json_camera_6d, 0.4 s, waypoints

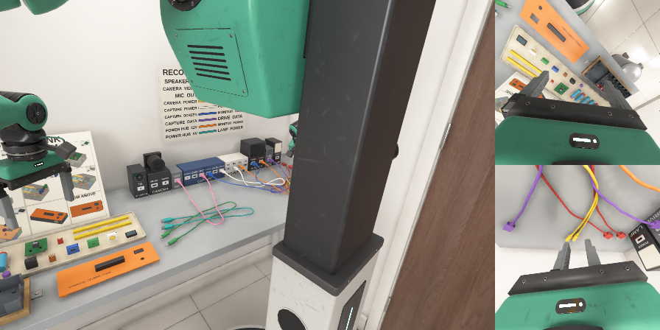R 259 -13 1262, 21 65 73, -85 -24 46, 30. L -440 92 589, -6 92 38, -36 34 -87, 110. Base. Camera 548, 5 -92 -39
{"right": {"position": [0.259, -0.013, 1.262], "rotation": [-0.475, 0.723, -0.502, -0.853, -0.240, 0.462], "gripper": 0.030}, "left": {"position": [-0.440, 0.092, 0.589], "rotation": [0.930, 0.188, -0.316, -0.364, 0.340, -0.867], "gripper": 0.110}, "base": [0.000, 0.000, 0.000]}

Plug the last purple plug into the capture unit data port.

{"right": {"position": [0.308, 0.010, 1.231], "rotation": [-0.752, 0.605, -0.262, -0.543, -0.345, 0.766], "gripper": 0.030}, "left": {"position": [-0.440, 0.092, 0.589], "rotation": [0.930, 0.188, -0.317, -0.364, 0.340, -0.867], "gripper": 0.110}, "base": [0.000, 0.000, 0.000]}
